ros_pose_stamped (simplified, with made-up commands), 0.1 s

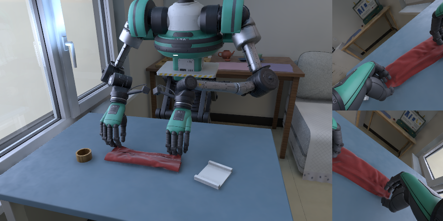R 495 -135 37, -1 5 -100, 100 0 -1, 21, tips 15 28 124, 21 65 125, 4 65 125, -13 65 122, -27 67 110. L 492 64 37, -1 -3 -100, -100 -1 1, 21, tips 15 -29 125, 21 -65 126, 4 -65 125, -13 -65 122, -28 -67 109. Base. Camera 1180 264 478, -88 -29 -39, -30 95 -3
right_pose: {position: {x: 0.4951, y: -0.1353, z: 0.0368}, orientation: {x: -0.707, y: -0.707, z: -0.012, w: 0.022}}
right_gripper: {position: 0.0214}
right_thumb: {thumb_x: 0.0152, thumb_y: 0.0285, thumb_z: 0.1242}
right_index: {index_x: 0.0206, index_y: 0.0650, index_z: 0.1250}
right_middle: {middle_x: 0.0038, middle_y: 0.0649, middle_z: 0.1252}
right_ring: {ring_x: -0.0127, ring_y: 0.0652, ring_z: 0.1217}
right_little: {little_x: -0.0273, little_y: 0.0675, little_z: 0.1096}
left_pose: {position: {x: 0.4919, y: 0.0640, z: 0.0369}, orientation: {x: 0.709, y: -0.705, z: 0.006, w: 0.014}}
left_gripper: {position: 0.0208}
left_thumb: {thumb_x: 0.0152, thumb_y: -0.0289, thumb_z: 0.1248}
left_index: {index_x: 0.0213, index_y: -0.0648, index_z: 0.1257}
left_middle: {middle_x: 0.0039, middle_y: -0.0646, middle_z: 0.1252}
left_ring: {ring_x: -0.0128, ring_y: -0.0648, ring_z: 0.1219}
left_little: {little_x: -0.0277, little_y: -0.0675, little_z: 0.1088}
base: {forward: 0.0000, left: 0.0000, turn_left: 0.000}

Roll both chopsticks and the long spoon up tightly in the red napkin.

right_pose: {position: {x: 0.4996, y: -0.1350, z: 0.0498}, orientation: {x: -0.707, y: -0.707, z: -0.013, w: 0.024}}
right_gripper: {position: 0.0283}
right_thumb: {thumb_x: 0.0152, thumb_y: 0.0238, thumb_z: 0.1242}
right_index: {index_x: 0.0206, index_y: 0.0697, index_z: 0.1250}
right_middle: {middle_x: 0.0038, middle_y: 0.0695, middle_z: 0.1252}
right_ring: {ring_x: -0.0127, ring_y: 0.0699, ring_z: 0.1217}
right_little: {little_x: -0.0273, little_y: 0.0721, little_z: 0.1096}
left_pose: {position: {x: 0.4969, y: 0.0636, z: 0.0499}, orientation: {x: 0.709, y: -0.705, z: 0.007, w: 0.016}}
left_gripper: {position: 0.0274}
left_thumb: {thumb_x: 0.0151, thumb_y: -0.0256, thumb_z: 0.1247}
left_index: {index_x: 0.0213, index_y: -0.0679, index_z: 0.1257}
left_middle: {middle_x: 0.0039, middle_y: -0.0676, middle_z: 0.1252}
left_ring: {ring_x: -0.0127, ring_y: -0.0690, ring_z: 0.1219}
left_little: {little_x: -0.0277, little_y: -0.0704, little_z: 0.1088}
base: {forward: 0.0000, left: -0.0001, turn_left: 0.000}
